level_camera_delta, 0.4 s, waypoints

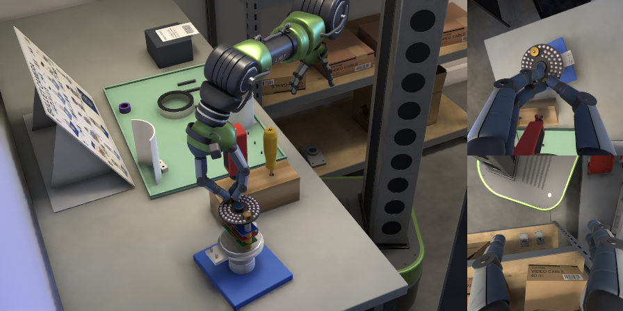R 210 1246 1881, -6 99 -15, -91 -12 -39, 126, tips 0 -75 146, 12 74 147, -12 74 147. L -44 843 925, 25 93 -28, -97 23 -10, 0, tips 0 10 145, 12 -10 146, -12 -4 144. Base. Camera 1902, -3 63 77, 100 4 0

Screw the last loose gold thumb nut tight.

R500500500i500500500m500500500 L500500500500461500511t500505500i500496500m500491501 B500500500
